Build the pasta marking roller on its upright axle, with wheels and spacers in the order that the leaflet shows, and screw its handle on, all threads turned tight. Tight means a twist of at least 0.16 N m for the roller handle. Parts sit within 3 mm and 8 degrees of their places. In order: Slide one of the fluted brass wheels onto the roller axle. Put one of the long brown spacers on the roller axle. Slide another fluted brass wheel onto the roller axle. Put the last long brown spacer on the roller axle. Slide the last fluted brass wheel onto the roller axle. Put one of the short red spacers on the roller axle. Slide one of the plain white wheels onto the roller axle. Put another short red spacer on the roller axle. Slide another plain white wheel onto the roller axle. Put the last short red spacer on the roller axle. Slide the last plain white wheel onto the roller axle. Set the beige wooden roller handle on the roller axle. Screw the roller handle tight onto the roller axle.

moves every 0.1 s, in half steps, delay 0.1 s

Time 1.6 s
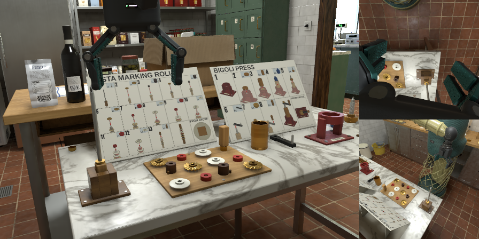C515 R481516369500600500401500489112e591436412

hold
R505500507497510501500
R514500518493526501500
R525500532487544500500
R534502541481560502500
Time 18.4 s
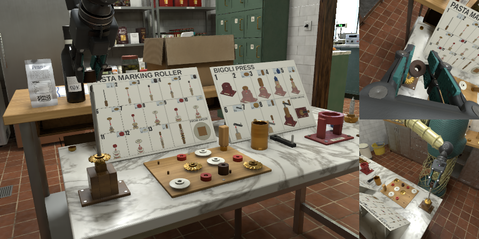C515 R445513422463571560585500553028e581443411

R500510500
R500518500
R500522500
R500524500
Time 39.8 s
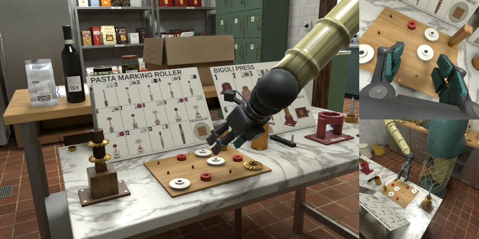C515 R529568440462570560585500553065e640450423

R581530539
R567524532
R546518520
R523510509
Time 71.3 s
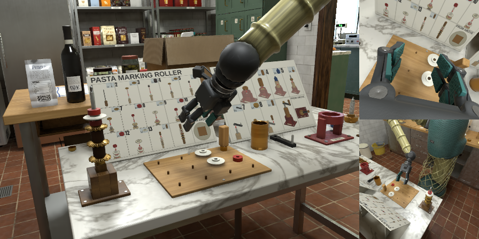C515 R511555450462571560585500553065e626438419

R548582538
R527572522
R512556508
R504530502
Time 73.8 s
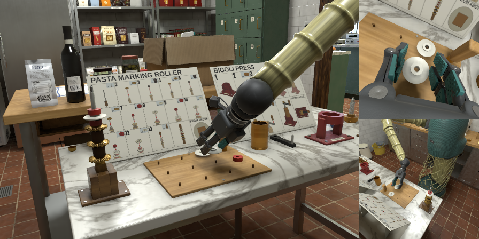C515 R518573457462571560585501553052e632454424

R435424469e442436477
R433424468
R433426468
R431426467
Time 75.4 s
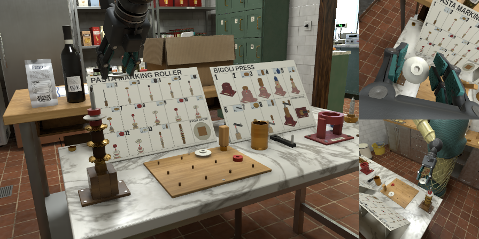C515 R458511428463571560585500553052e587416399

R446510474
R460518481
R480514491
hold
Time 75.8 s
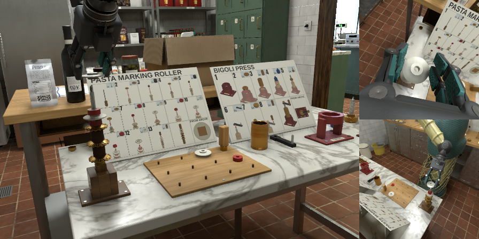C515 R446512423463571560585500553052e576419396

hold
R501498498
hold
hold
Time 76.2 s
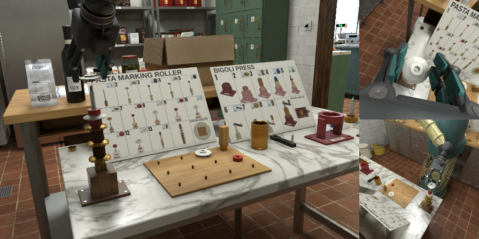C515 R445513422462571560585500553052e575420396

hold
hold
R501508498
R499518497
R499524497
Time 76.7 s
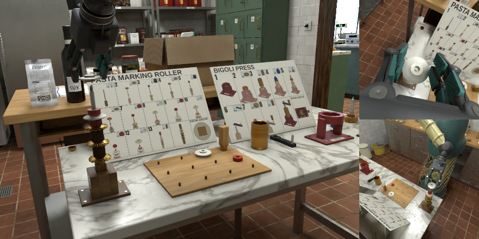C515 R445513422462571560585500553052e575420396

R500526500
R501536498
R501546498
R500548500
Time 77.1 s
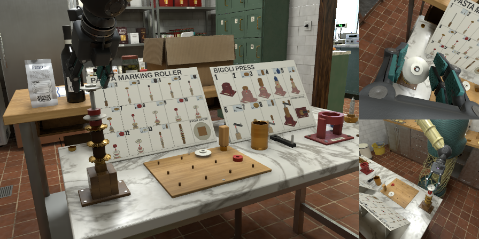C515 R445520422462571560585500553052e573423397

R500542500e495534515
R500526500e503536521
R502510501500500500514e508528520
Re507514512
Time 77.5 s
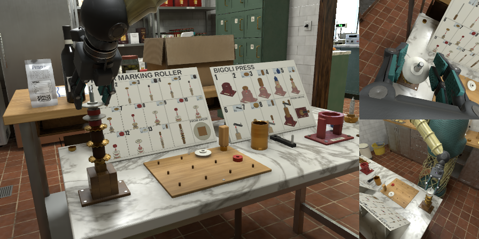C515 R445529422463571560585500553052e572430400

hold
hold
R502500496
R515492478
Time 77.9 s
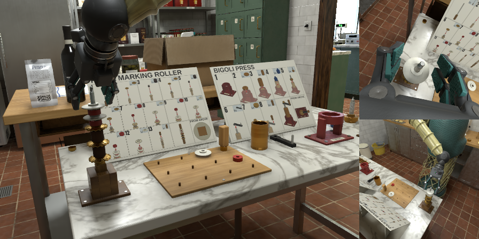C515 R445529422463571560585500553066e573432402

R527484457
R536486448
R542498454
R558514481500502500500
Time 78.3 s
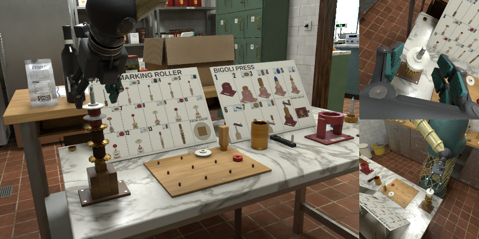C515 R451527414462571560585500553066e575428401

R575528509500504500500
R585538532498504499500
R588542544498504499500
R587542550500504500500
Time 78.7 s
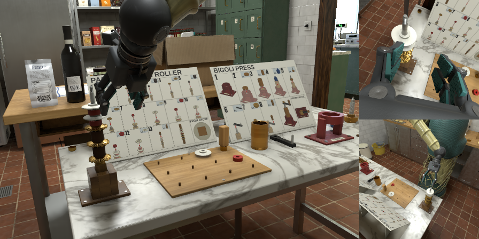C515 R466532414463571561586500552066e585426405

R586544552501506498500e560512527
R583544553501506498500e558512523
R582544555500506500500e561516525
R582544555498506499500
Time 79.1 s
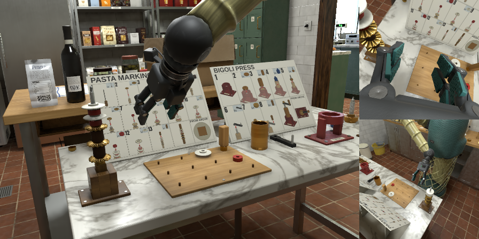C515 R485541426465570562587500549066e599430411

R582546555498506499500
R583546553500506500500
R581546554501506498500
R581548554501506498500
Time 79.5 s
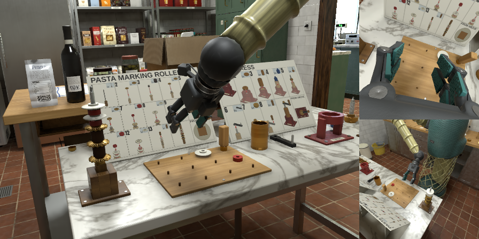C515 R503551438468571563589500545066e614435417

R581548554500506500475
R581550552e560530513
R580550551500504500500e559530511
R578550550e561536511
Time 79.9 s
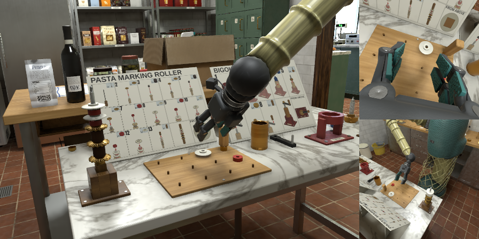C515 R521562450470571564591500542055e628442421

R574550549500504500500e557538510
R560540542
R543530527
R522514515
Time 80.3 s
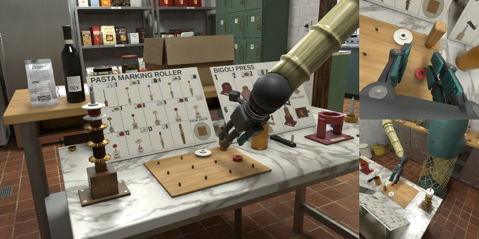C515 R536573460472571565592501539041e640450423

hold
hold
hold
R499516497
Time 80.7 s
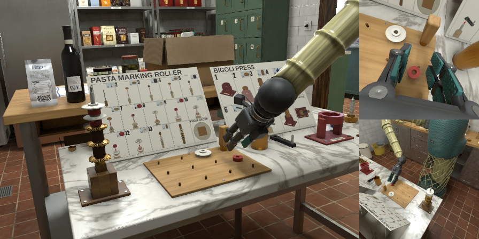C515 R539575462472571565592500539041e643451423

R499534497
R500540500
R499534502
R500520500
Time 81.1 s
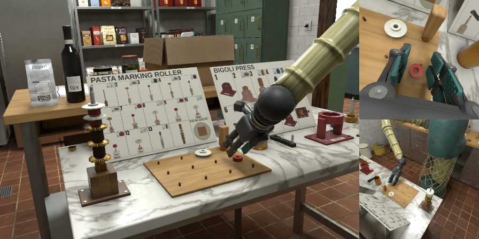C515 R539580462472571565592500539041e642456424

R498506499
hold
R501500498500500500480
hold
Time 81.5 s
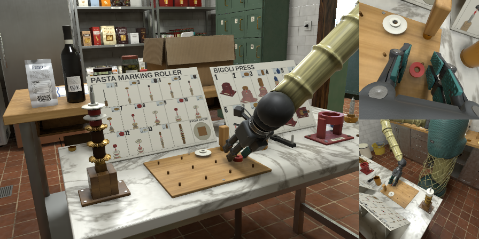C515 R539583462472571565592500539041e642459425

R500500500
hold
R498496499
R498480499
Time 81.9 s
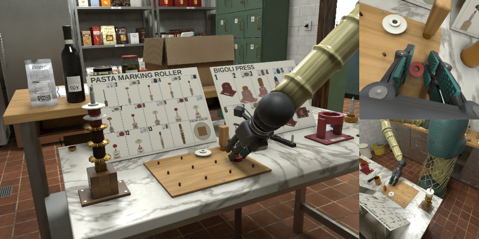C515 R539583462472571565592500539029e642459425

R496462498500500500490
R486450493e487454490
R468448487
R448440479
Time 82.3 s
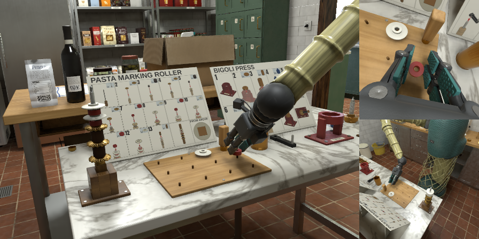C515 R538576461472571565592501539029e641453424

R432434470501498498500
R423430466500496500500
R422432467500496500500
R424434468500496500500
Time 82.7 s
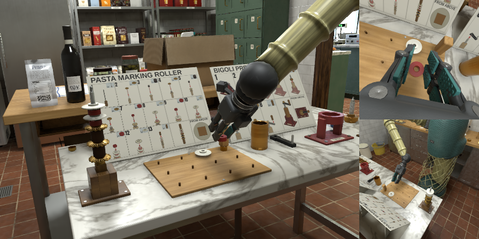C515 R524562456471571565591500540029e631442421

R422434467500494500500e444450478
R422434467500494500500e445450476
R421432467500494500500e448454475
R422434467500494500500e450460474
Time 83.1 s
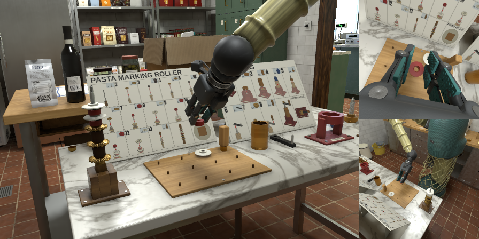C515 R507548448469571564590500544029e619432416

R423436466500494500500e451462472
R423434466499494502500e449466471
R421434467499494502500
R421436467500494500500
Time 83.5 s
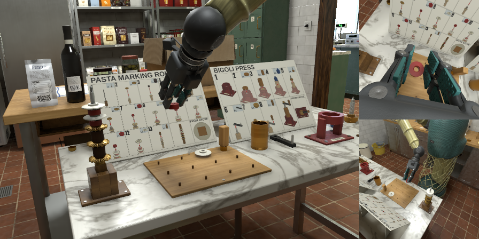C515 R490533441467571562588500547029e608423410

R421438467502496501500
R419440466502496501500
R418440463500494500500
R418444463
